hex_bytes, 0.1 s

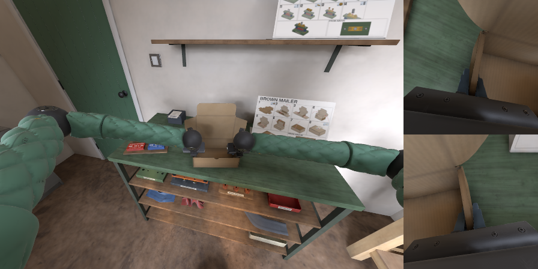R 191 536 572, 4 84 55, 100 -5 -1, 11. L -40 536 574, 1 85 52, 100 0 -2, 9. Base. Head 3 35. Camera 563, 0 58 82, 100 0 0

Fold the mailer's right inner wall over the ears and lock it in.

8018008007F67EE80AEA1800800800800800800F5A800800800800800
